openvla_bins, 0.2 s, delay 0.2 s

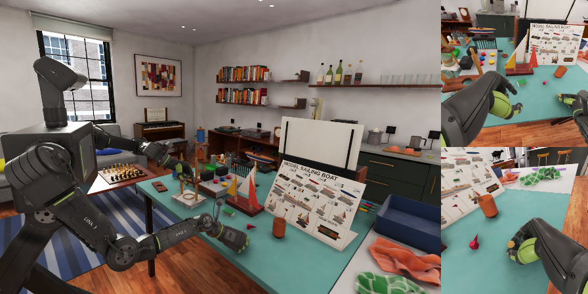R 95 400 923, 34 55 76, 85 15 -50, 7, tips 16 31 124, 15 63 125, 6 44 75, -10 40 66, -22 39 60. L -147 162 1018, 47 87 -18, -59 16 -79, 12, tips 15 -28 124, 15 -66 125, 7 -44 74, -10 -41 66, -21 -39 59. Base. Camera 1404, 3 -97 -24

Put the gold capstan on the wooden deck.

128 128 128 128 128 128 0 129 129 127 129 126 127 128 128 126 128 128 127 129 128 126 128 128 128 128 128 128 31 128 128 128 128 128 128 128 128 128 128 128 128 128 128 128 128 128 128
